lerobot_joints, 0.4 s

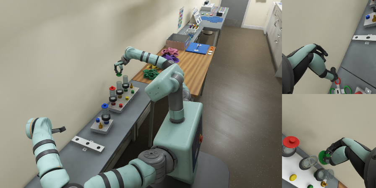R joints 91 84 -67 70 114 -75 30, 628 -467 1060, 0 0 -100, 100 -2 0, 8, tips 13 28 104, 18 49 105, 3 50 105. L joints 90 84 -59 95 119 -78 32, 575 295 1076, 0 0 -100, -90 44 0, 29, tips 13 -11 91, 13 -68 92, 5 -36 62. Torso joints 195. Base. Camera -52 687 1764, 33 -76 -56, -91 -40 2
{"right_j1.pos": 90.8, "right_j2.pos": 84.2, "right_j3.pos": -67.0, "right_j4.pos": 69.6, "right_j5.pos": 114.0, "right_j6.pos": -74.9, "right_j7.pos": 30.4, "right_grip.pos": 10, "right_thumb_x.pos": 12.8, "right_thumb_y.pos": 28.5, "right_thumb_z.pos": 104.2, "right_index_x.pos": 18.3, "right_index_y.pos": 49.3, "right_index_z.pos": 105.1, "right_middle_x.pos": 3.1, "right_middle_y.pos": 49.7, "right_middle_z.pos": 105.5, "left_j1.pos": 90.2, "left_j2.pos": 83.7, "left_j3.pos": -59.0, "left_j4.pos": 95.4, "left_j5.pos": 118.9, "left_j6.pos": -78.2, "left_j7.pos": 31.6, "left_grip.pos": 36, "left_thumb_x.pos": 13.0, "left_thumb_y.pos": -10.7, "left_thumb_z.pos": 90.9, "left_index_x.pos": 12.9, "left_index_y.pos": -67.6, "left_index_z.pos": 91.6, "left_middle_x.pos": 5.2, "left_middle_y.pos": -36.3, "left_middle_z.pos": 61.9, "t1.pos": 194.6, "forward.pos": 0.0, "left.pos": 0.0, "turn_left.pos": 0.0}

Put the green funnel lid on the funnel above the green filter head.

{"right_j1.pos": 88.4, "right_j2.pos": 83.1, "right_j3.pos": -68.1, "right_j4.pos": 52.5, "right_j5.pos": 120.1, "right_j6.pos": -72.4, "right_j7.pos": 14.1, "right_grip.pos": 0, "right_thumb_x.pos": 13.6, "right_thumb_y.pos": 38.9, "right_thumb_z.pos": 100.7, "right_index_x.pos": 17.6, "right_index_y.pos": 43.5, "right_index_z.pos": 103.0, "right_middle_x.pos": 3.8, "right_middle_y.pos": 45.6, "right_middle_z.pos": 103.7, "left_j1.pos": 90.4, "left_j2.pos": 83.8, "left_j3.pos": -58.9, "left_j4.pos": 95.4, "left_j5.pos": 119.0, "left_j6.pos": -78.4, "left_j7.pos": 31.7, "left_grip.pos": 35, "left_thumb_x.pos": 12.9, "left_thumb_y.pos": -10.2, "left_thumb_z.pos": 90.8, "left_index_x.pos": 13.0, "left_index_y.pos": -68.3, "left_index_z.pos": 92.0, "left_middle_x.pos": 5.2, "left_middle_y.pos": -36.3, "left_middle_z.pos": 62.1, "t1.pos": 193.6, "forward.pos": -0.1, "left.pos": 0.1, "turn_left.pos": 0.0}
